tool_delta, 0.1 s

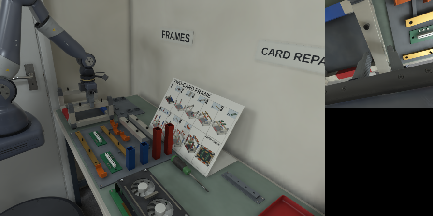R -349 432 978, 0 100 0, 58 0 -82, 37. Base. Camera 547, 2 41 91, 100 -5 0

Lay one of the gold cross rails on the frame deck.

R496507473500500494500
